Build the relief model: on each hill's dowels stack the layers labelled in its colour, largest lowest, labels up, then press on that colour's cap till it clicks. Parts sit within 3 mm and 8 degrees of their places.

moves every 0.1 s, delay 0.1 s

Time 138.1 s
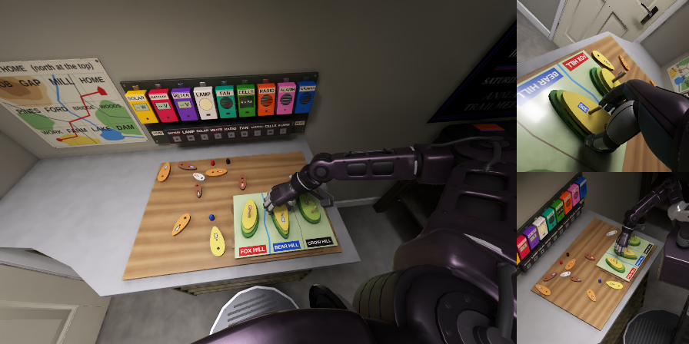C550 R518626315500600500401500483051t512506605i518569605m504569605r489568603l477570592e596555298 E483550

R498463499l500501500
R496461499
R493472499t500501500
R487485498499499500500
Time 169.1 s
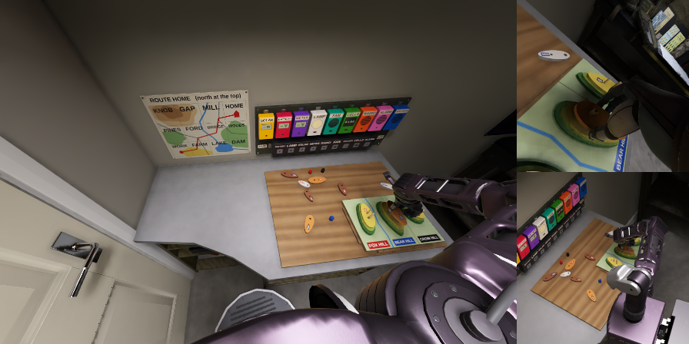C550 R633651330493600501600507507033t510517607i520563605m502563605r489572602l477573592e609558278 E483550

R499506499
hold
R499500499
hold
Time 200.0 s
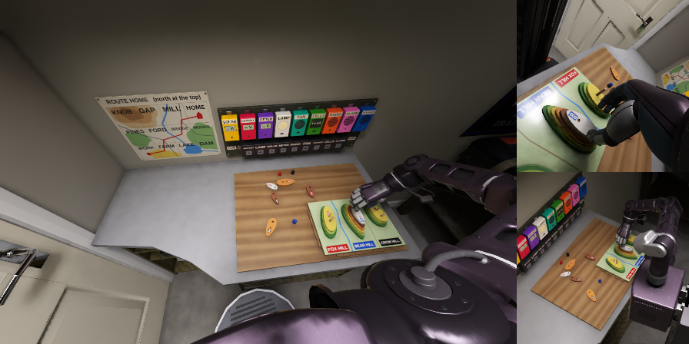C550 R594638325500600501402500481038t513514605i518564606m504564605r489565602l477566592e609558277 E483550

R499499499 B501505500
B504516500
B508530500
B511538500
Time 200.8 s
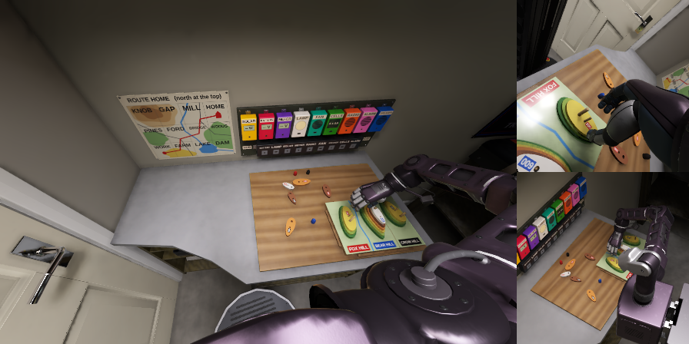C550 R596637325501600500402501481038t513515605i518564606m504564605r489565602l477566592e613558277 E483550

hold
hold
hold
hold
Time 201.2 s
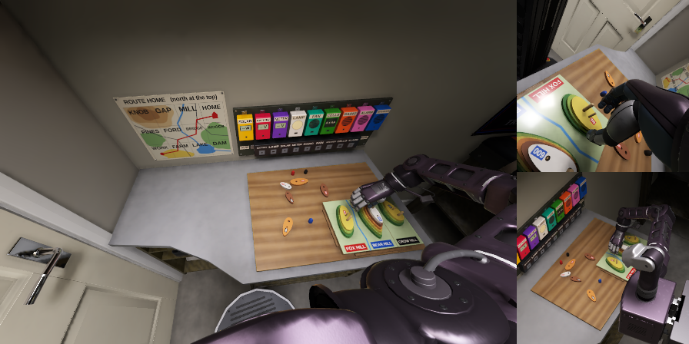C550 R594638325500600500402500481038t513515605i518564606m504564605r489565602l477566592e608559277 E483550

hold
hold
hold
hold
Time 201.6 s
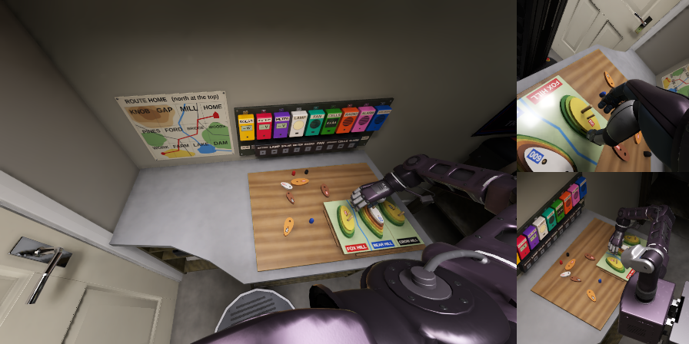C550 R594638325500600500402500481038t513515605i518564606m504564605r489565602l477566592e609558277 E483550

hold
R485500500500504500500t500495500i500505500m500505500r500505500l500505500
R471501500500508500500
R456502500500512500500
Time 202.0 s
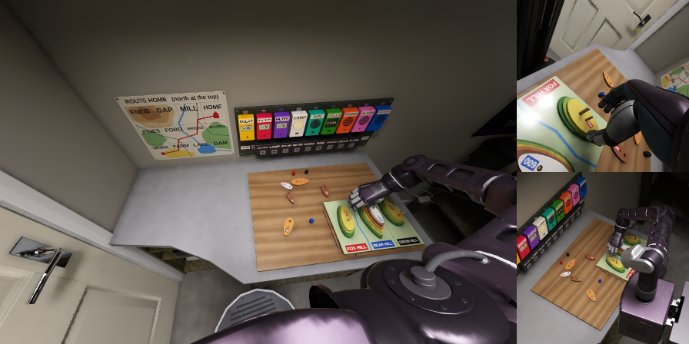C550 R591638325500600500401500484042t513512605i518567606m504567605r489568602l477569592e609558277 E483550

R447502500500514500500i500501500r500501500
R442504499500516500500
R441505498500516500500
R442507496500516500500
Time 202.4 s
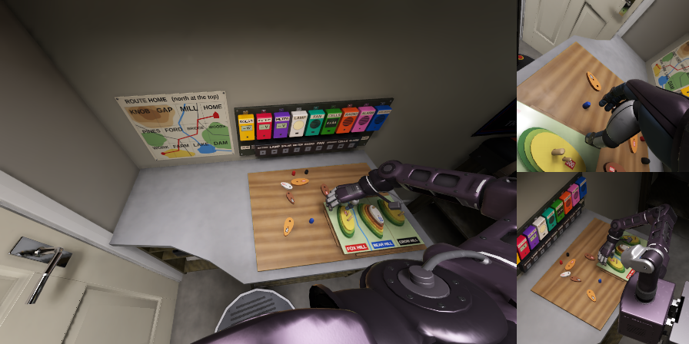C550 R570640325501600500400501504047t513510605i518569606m504569605r489570602l477571592e610557276 E483550

R442507495500515500500
R442507494500515501500
R442507494500515501500
R449506494500513501500
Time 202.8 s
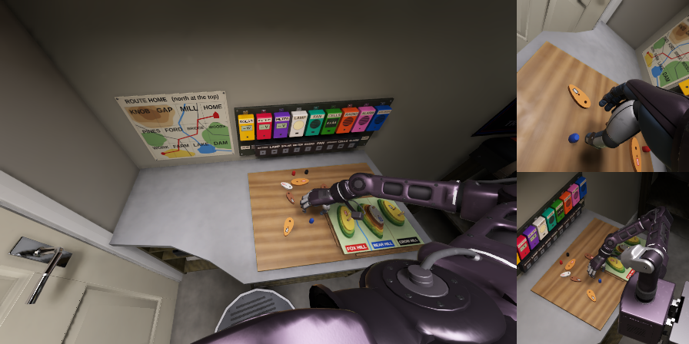C550 R548643323501600500403501524047t513510605i518569606m504569605r489570602l477571592e608561279 E483550

R457504495500511501500
R470503496500508500500
R480502497500505500500
R490501498
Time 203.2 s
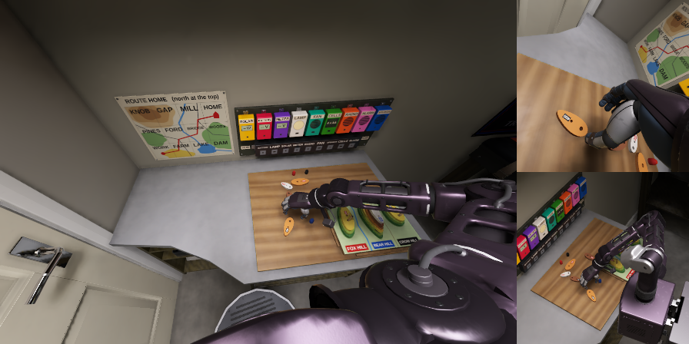C550 R533645321500600500407500537047t513510605i518569606m504569605r489570602l477571592e604568285 E483550

hold
hold
hold
R500511500
R500523499501501500500
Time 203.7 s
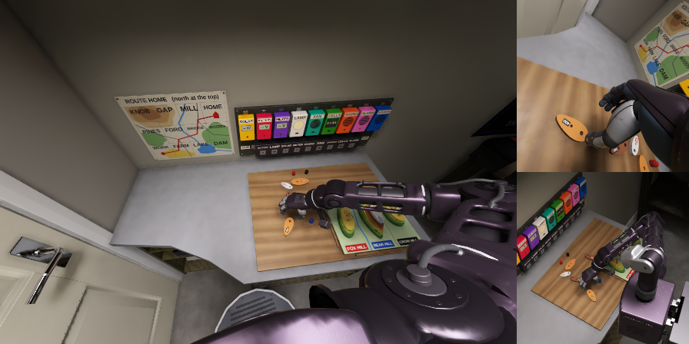C550 R531645321500600500407500538047t513510605i518569606m504569605r489570602l477571592e604569285 E483550

R499531499e493513506
R499531499
R499528500
R500524499
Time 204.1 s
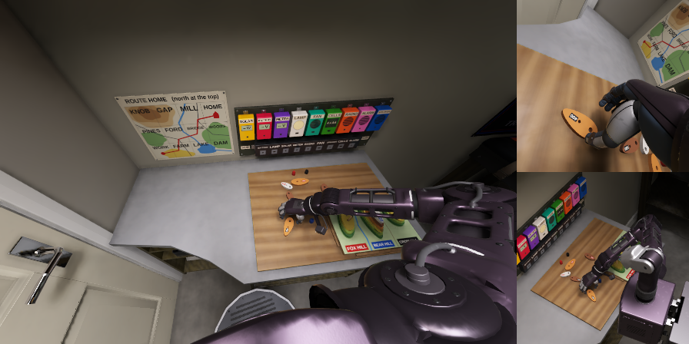C550 R531655321500600500408500539047t513510605i518569606m504569605r489570602l477571592e601574287 E483550

R500517499
R499512499
R499508499
R499506499
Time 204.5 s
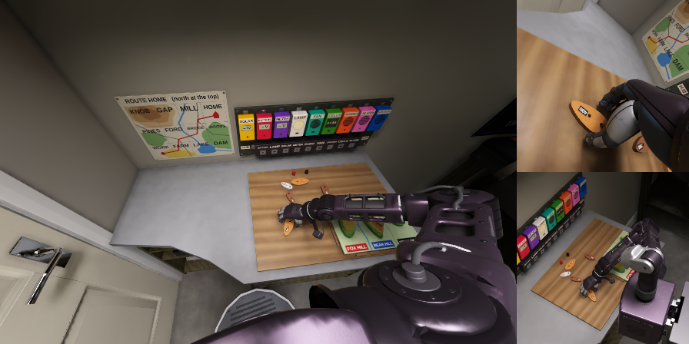C550 R531663321500600500408500539047t513510605i518569606m504569605r489570602l477571592e599578288 E483550

hold
hold
hold
R499500500t500505500i500495500m500495500r500495500l500496500
hold
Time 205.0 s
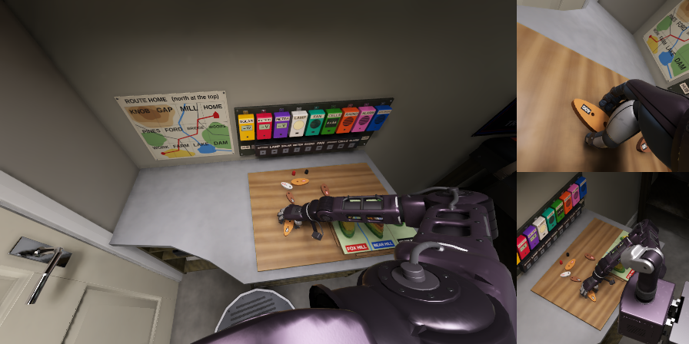C550 R531665321500600500408500539047t513510605i518569606m504569605r489570602l477571592e598579289 E483550

Rt500505500i500495500m500495500r500495500l500496500
Rt500504500i500494500m500495500r500495500l500496500
Rt500504500i500494500m500495500r500495500
R499500499t500504500i500494500m500495500r500495500l500496500
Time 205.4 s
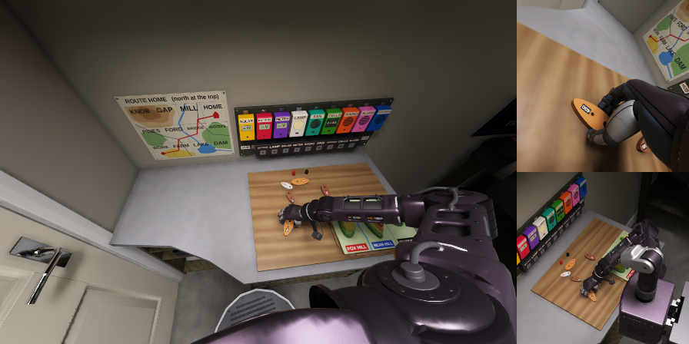C550 R531665321500600500408500539035t513515605i518563606m504563605r489563602l477566592e598579289 E483550

Rt500499500i500499500m500495500r500495500l500496500
Rt500505499i500497499m500499499r500494500l500493500
Rt501513497i500494498m500499499
Rt501521495i500491497m500497498
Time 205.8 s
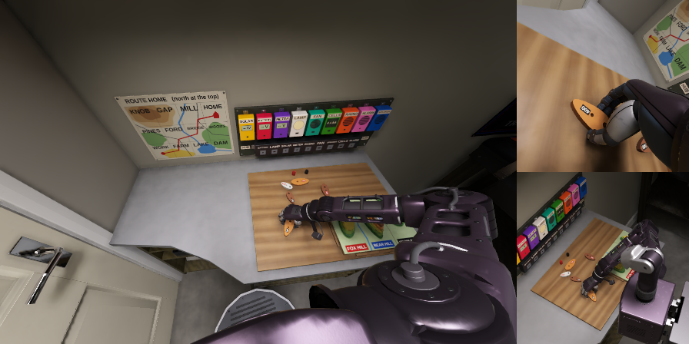C550 R531665321500600500408500539033t513515605i518560606m504559606r489557602l477560592e598579289 E483550

Ri500490498m500496499r500497499
R499494500i499489498m500495499l500499500
R500485500
R505480501500503500500
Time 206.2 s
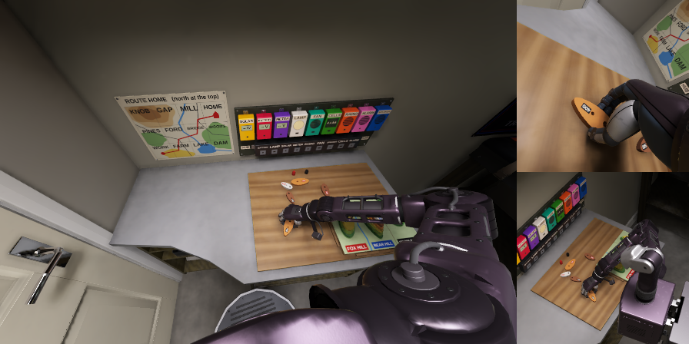C550 R531664321500600500408500539030t513517604i518560605m503560605r489555602l477556592e598579288 E483550

R511481503500506500500
R521484506500511500500
R531484509500516500500
R537484510500520500500
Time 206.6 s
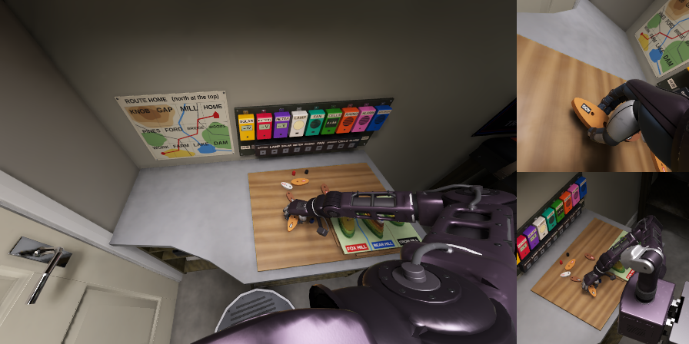C550 R536657322500600501411500546030t513517604i517560606m503560605r489555602l477556592e602573285 E483550

R538483510500521500500
R538483509500520500500
R537483509500520500500
R537483509500521500500
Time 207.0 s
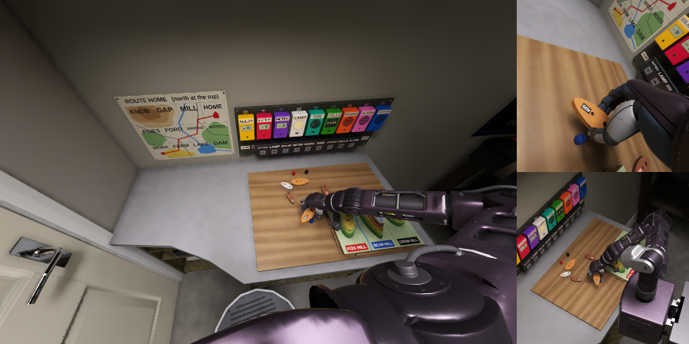C550 R551650327500600500427500569030t513517604i517560606m503560605r489555602l477556592e608564278 E483550

R536483508500521500500
R535483508500521500500
R535483507500521500500
R534486506500521500500t499518495
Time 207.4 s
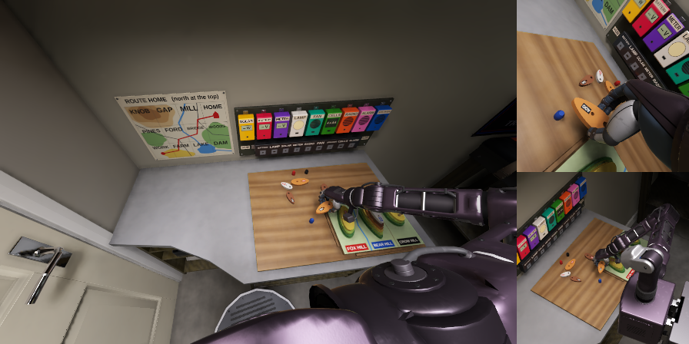C550 R567643330500600500450500587030t513517604i517560606m503560605r489555602l477556592e611555273 E483550

R533490506500520500500
R533495505500521500500
R532498505500521500500
R532499504499521500500
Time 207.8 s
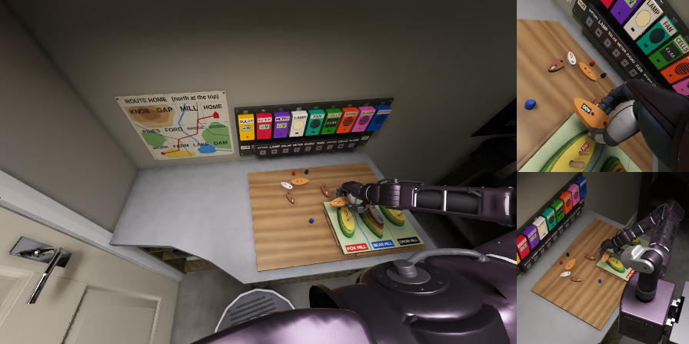C550 R580639333500600501477499597030t513517604i517560606m503560605r489555602l477556592e612549270 E483550

R531499503499520500500
R531500502500520499500
R530500502500521499500
R529500501500521499500
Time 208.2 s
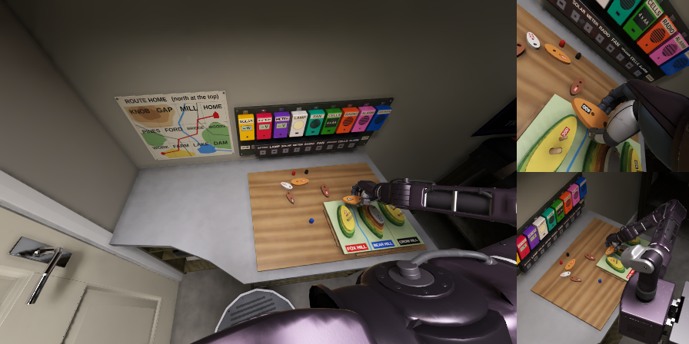C550 R594639334499600500505500600030t512517604i517560606m503560605r489555602l477556592e612548268 E483550

R528499500500521500500
R528499500500520500500
R528499500500520500500
R527500499500520499500
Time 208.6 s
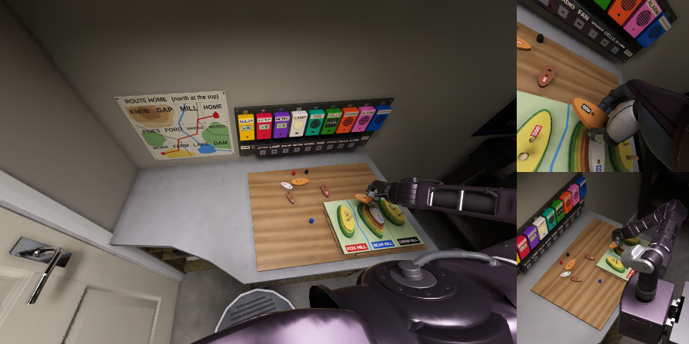C550 R606639335499600500534500594030t512517604i517560606m503560605r489555602l477556592e613547267 E483550

R526500498500521499500
R525500497500521499500
R525499497500521500500
R524499496500521500500
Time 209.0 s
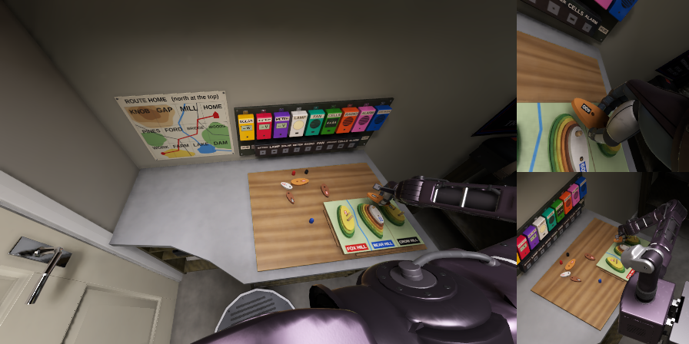C550 R617639334500600500559500581030t512517604i517560606m503560605r489555602l477556592e612548268 E483550

R524500495500521500500
R523501495500520499500
R523503494499520499500
R522504494499520500500
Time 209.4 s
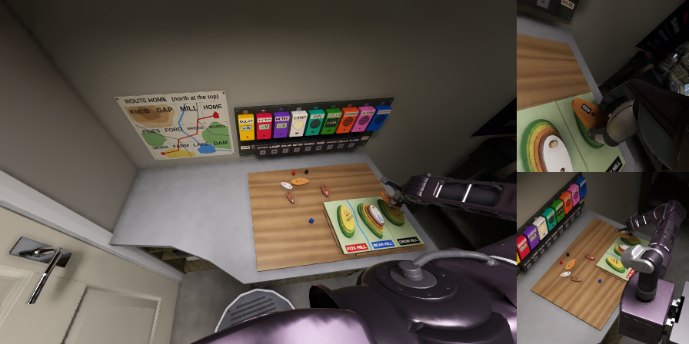C550 R627639332500600500580500560030t512517604i517560606m503560605r489555602l477556592e612549269 E483550

R521505493500520500500
R516505494500516500500
R509505496500510499500
R503505498
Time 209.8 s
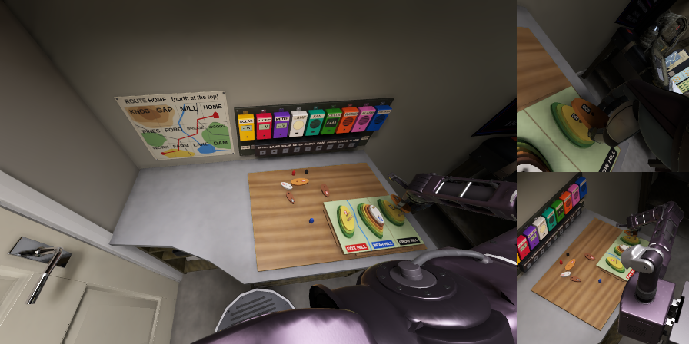C550 R636642330499600500593501537030t512517604i517560606m503560605r489555602l477556592e612552271 E483550

R500506499500502499500
R499504499
R499502499
hold
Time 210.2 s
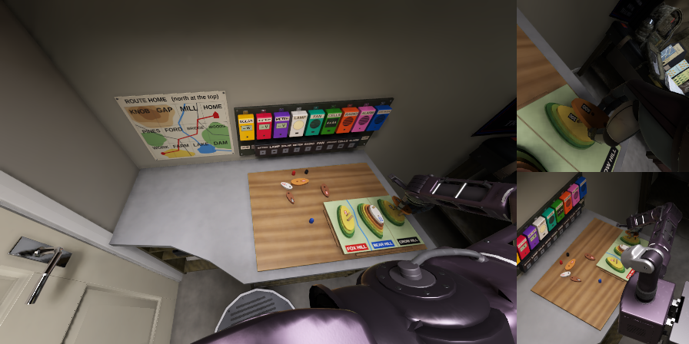C550 R637644329500600500595500533030t512517604i517560606m503560605r489555602l477556592e611553272 E483550

hold
R499499500
hold
R499501501
R499503501500499500500
R499505500
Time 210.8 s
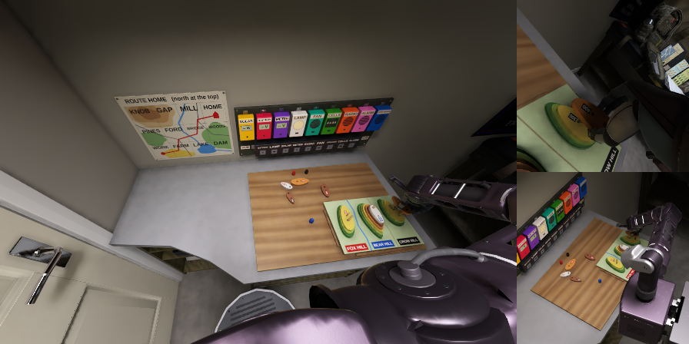C550 R637644329500600500594500533030t512517604i517560606m503560605r489555602l477556592e611554272 E483550

R499506500t500517496i500489497m500495498r501497499
R498507500
R498508500
R499509499
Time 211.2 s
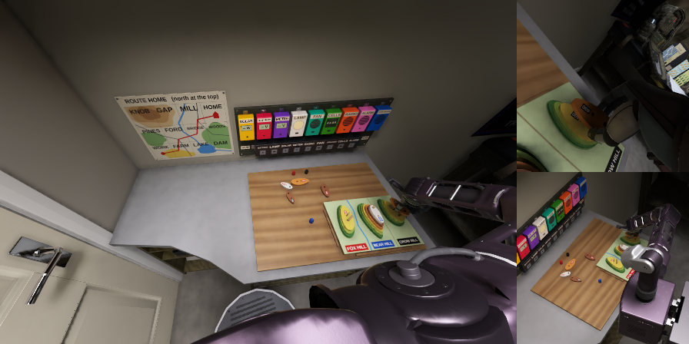C550 R637647329500600500594500534030t512517604i517559605m503559605r490555602l477556592e611555273 E483550

R499509500
hold
R499501500
hold
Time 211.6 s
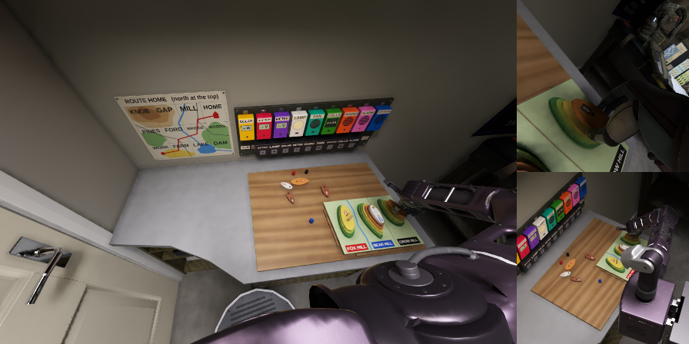C550 R637650329500600500594500534030t512517604i517559605m503559605r490555602l477556592e610558274 E483550

hold
R499503500
R499506500
R499507499
R499506499
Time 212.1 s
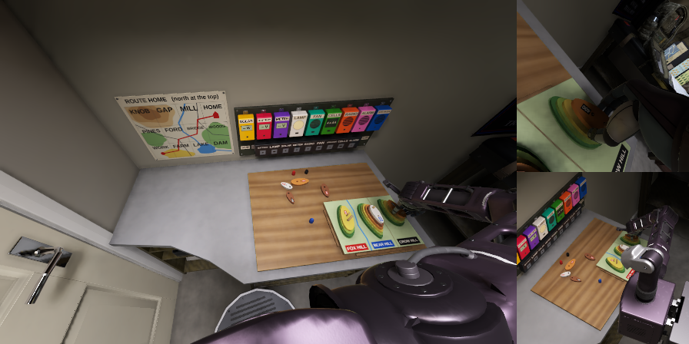C550 R637652330500600500594500534030t512517604i517559605m503559605r490555602l477556592e610558275 E483550

hold
R499500500
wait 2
R499500500t500509498i500495499m500498499r500499500
R499501500t499500500i500499500m500499500r500499500
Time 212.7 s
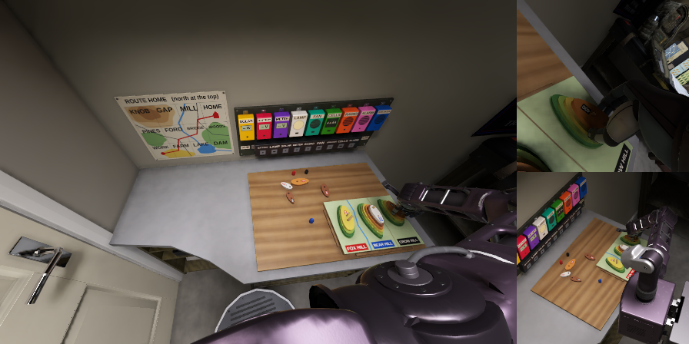C550 R637653329500600500594500534030t512517604i517559605m503559605r490555602l477556592e610559275 E483550

Rt500498500i500502500m500502500r500502500l500502500
Rt500496500i500504500m500504500r500504500l500505500
Rt500491500i500511500m500511500r500513500l499515500
R498497499t500493500m500509500r500512500l500513500
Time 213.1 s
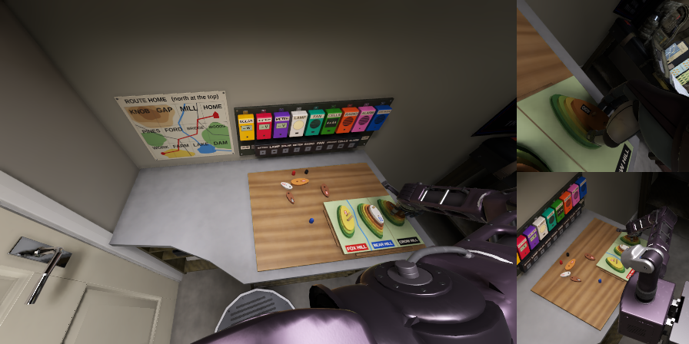C550 R637653329500600500594500534037t512513604i518562605m503563605r490559602l477560592e610560275 E483550

R499485500r500510500l501508499
R499473500t501500500l501504499
R497470501500499500500
R492475502500497501500l500502500
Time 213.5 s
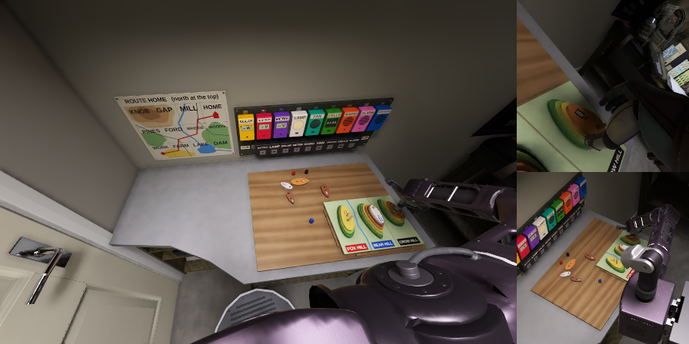C550 R637647330500600500594500534051t513508604i518571605m503570605r489571602l477572592e611556273 E483550

R482482508500493500500
R471487515500488500500
R462492520500483500500
R457495522500481500500
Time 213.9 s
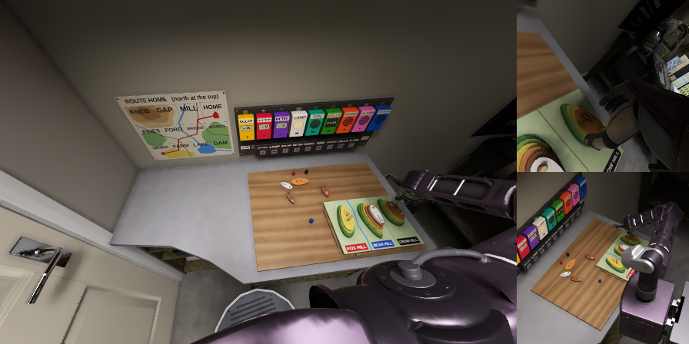C550 R629640334500600500589500545050t513508604i518571605m503570605r489571602l477573592e612552271 E483550

R455498522500480500500
R454499522500480500500
R455501522500480500500
R455501523500480500500
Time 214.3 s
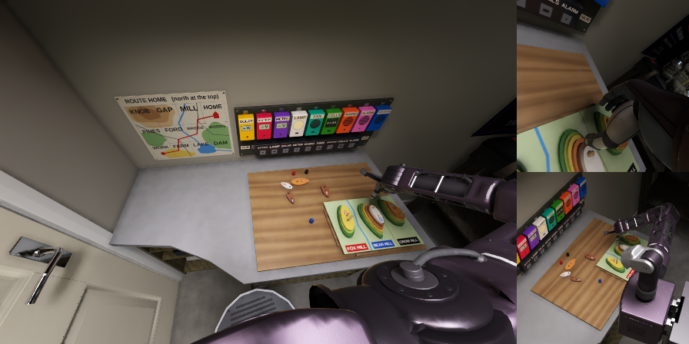C550 R611639343500600500574500568050t513508604i518571605m503570605r489571602l477573592e611554274 E483550

R454503523500480501500
R455503522500481501500
R455504522500480500500e491513517
R455504523500480500500
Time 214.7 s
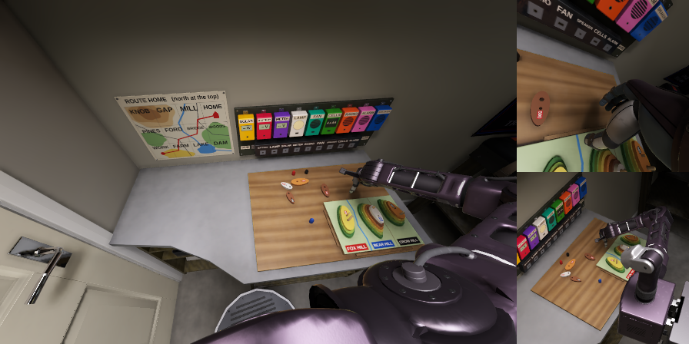C550 R593640351500600499553501585050t513508604i518571605m503570605r489571602l477573592e608561279 E483550

R455503523501480500500
R455505522500481500500
R455504522500480500500
R454504522500480501500
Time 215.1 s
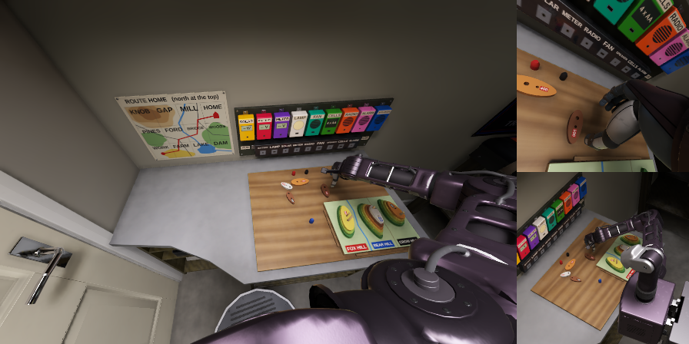C550 R576643361501600499527501596050t513508604i518571605m503570605r489571602l477573592e603567287 E483550

R455503522501480501500
R456503522501481500500
R461503519501483500500
R468503515500486500500
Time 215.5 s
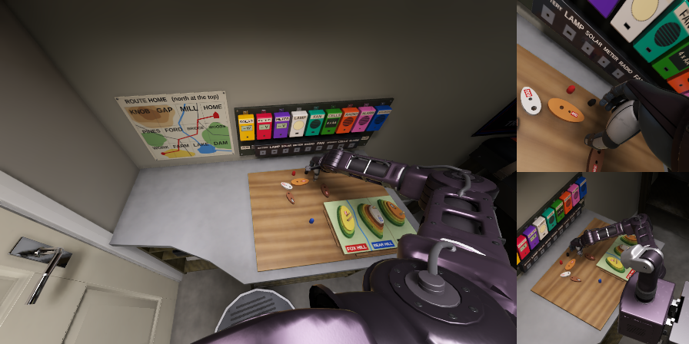C550 R558644370500600500500500600050t513508604i518571605m503570605r489571602l477573592e596572295 E483550

R477502511500490500500
R485500507500494500500
R492499503501497500500
hold
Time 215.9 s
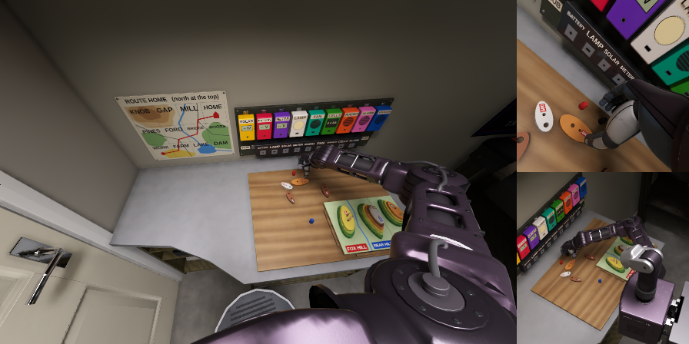C550 R550645374500600500487500599050t513508604i518571605m503570605r489571602l477573592e590575300 E483550

hold
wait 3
R500500498
hold
hold
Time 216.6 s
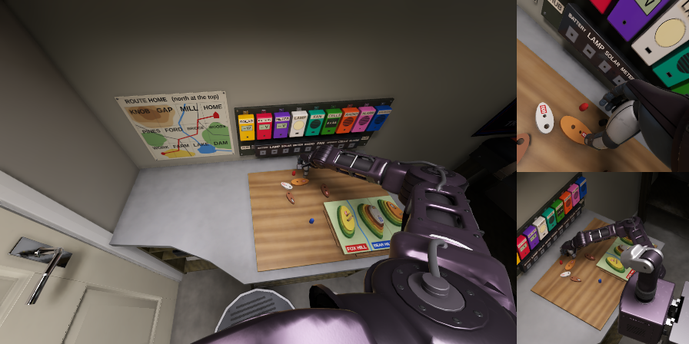C550 R549645374500600500487500599050t513508604i518571605m503570605r489571602l477573592e590575300 E483550

hold
R500511499
R500522499
R500530499
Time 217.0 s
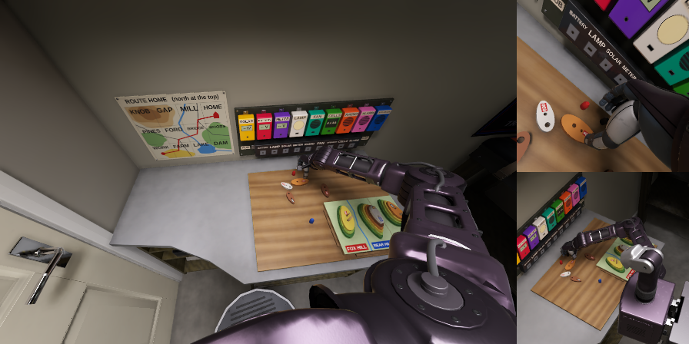C550 R550648374500600500487500599050t513508604i518571605m503570605r489571602l477573592e589576300 E483550

R499531500499500500500
R499528500
R499523499
R499517499
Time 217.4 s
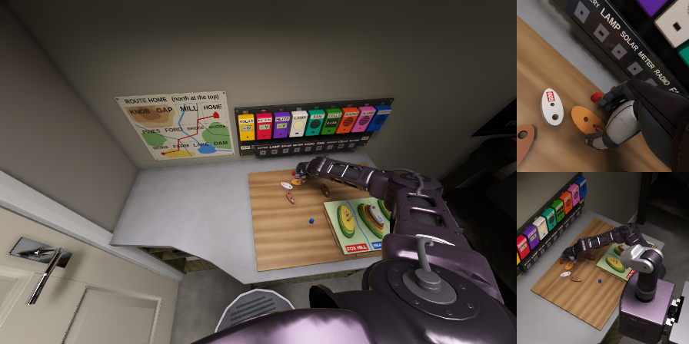C550 R550660374500600499487501599050t513508604i518571605m503570605r489571602l477573592e585582301 E483550

R500512499
R500508499
R500505499
hold
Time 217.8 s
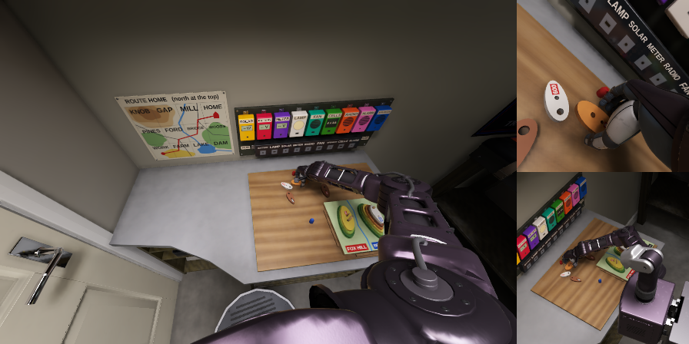C550 R550665374500600499487501599050t513508604i518571605m503570605r489571602l477573592e583585302 E483550

hold
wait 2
R499499499t501507500i500494500m500494500
Rt501517501i501493501m500494502
Rt501518500i501488499m500490499
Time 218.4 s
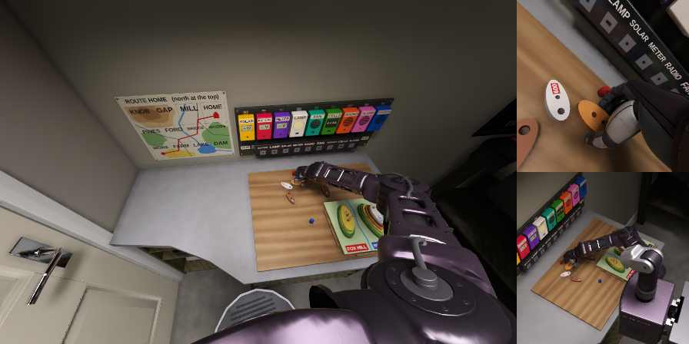C550 R550665374500600499487501599044t513512605i518568606m503567605r489571602l477573592e582586302 E483550

Rt502519499i501488499m500489498
Rt502523495i501488498m500488496
Rt501524495i501488498m500488496
Rt500524495i500488498
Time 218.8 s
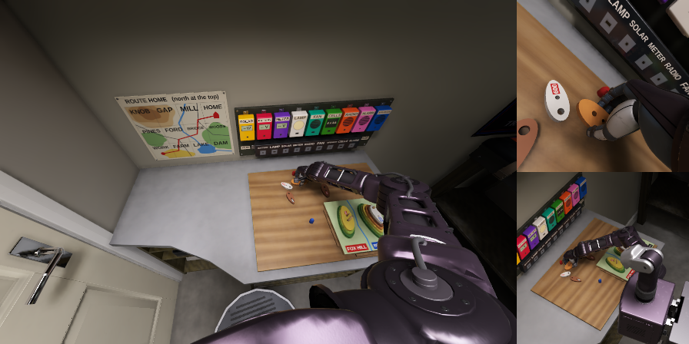C550 R550665374500600499487501599033t514519606i520564606m503563605r489571602l477573592e582586302 E483550

Rt498524495
Rt497524494
hold
hold
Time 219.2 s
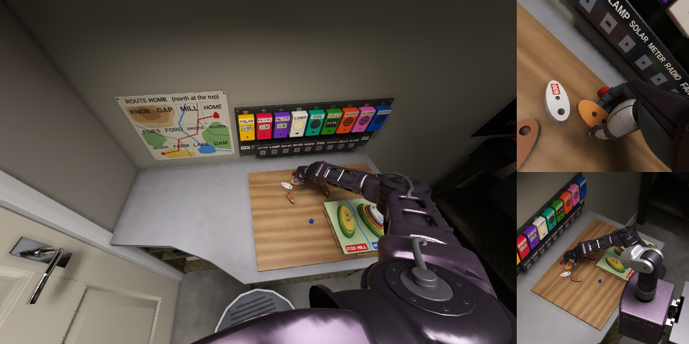C550 R550665374500600499487501599033t512518607i521563606m502563605r489571602l477573592e582586302 E483550

R500486499e507489501
R500473498501499500500
R502472496501497500500
R505480491500494500500
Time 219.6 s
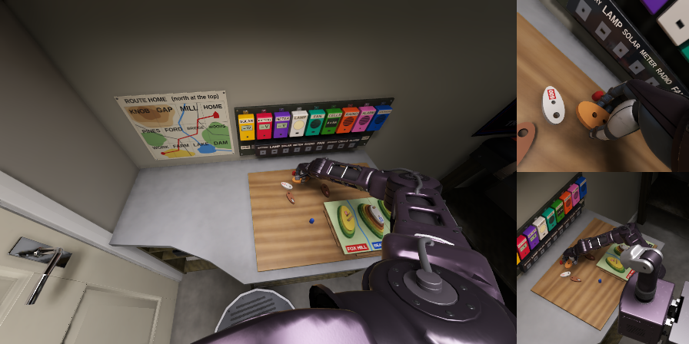C550 R550658373500600500486500599032t510519607i521563606m502564605r489571602l477573592e585582301 E483550

R510486484500488499500
R515488477500483499500
R519488473499480499500
R520488471499479499500
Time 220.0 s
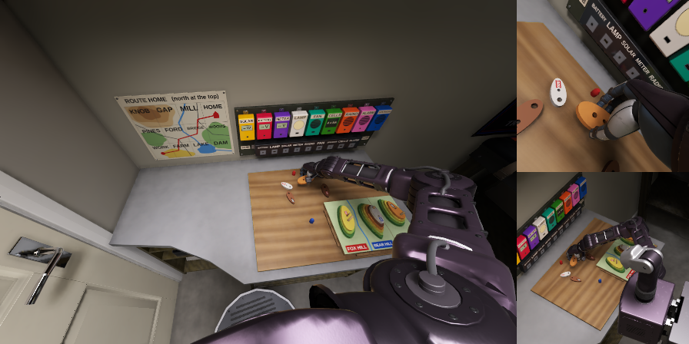C550 R555653367501600500468501595032t510519607i521563606m502564605r489571602l477573592e592576297 E483550

R519488472500479499500
R519489472499479499500
R518489472499479499500
R518489472499479499500
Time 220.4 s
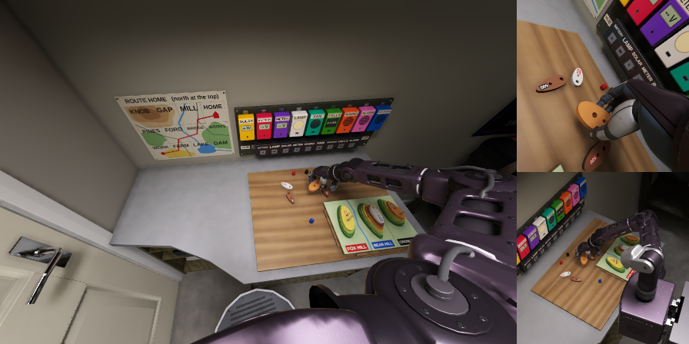C550 R563648356503600499442502582032t510519607i521563606m502564605r489571602l477573592e601567290 E483550

R518488472499479499500
R518488472499478499500
R518488472499478499500
R518488472499478499500
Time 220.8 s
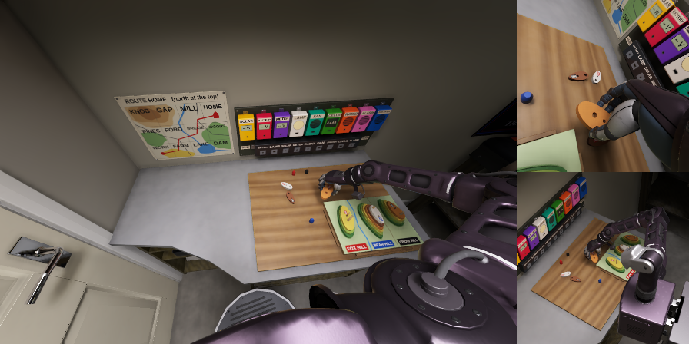C550 R571644345504600500421504562032t510519607i521563606m502564605r489571602l477573592e606562282 E483550

R518488472499478499500
R517489473498479499500
R518493473498479499500
R519496473498479499500
